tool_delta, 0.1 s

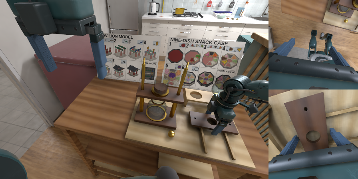R 349 461 324, 0 100 0, -23 0 -97, 100. L -123 126 219, 0 100 0, 97 0 -23, 110. Base. Camera 492, 0 64 77, 100 0 0

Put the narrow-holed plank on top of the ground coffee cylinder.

R500500499500500501460 L500500500 B500500500
